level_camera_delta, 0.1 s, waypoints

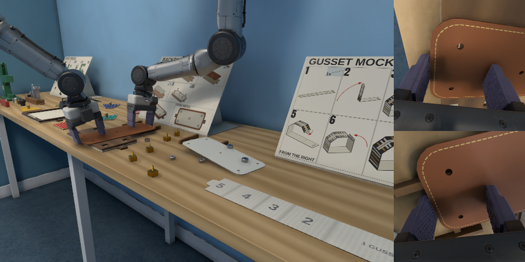R -212 246 975, -13 99 -12, -72 -17 -68, 66. L -350 249 836, 13 98 12, 72 -17 67, 71. Base. Camera 275, 0 27 96, 100 1 0

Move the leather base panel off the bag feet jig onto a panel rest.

R499501500500500500489 L501500500500500501486 B500500500
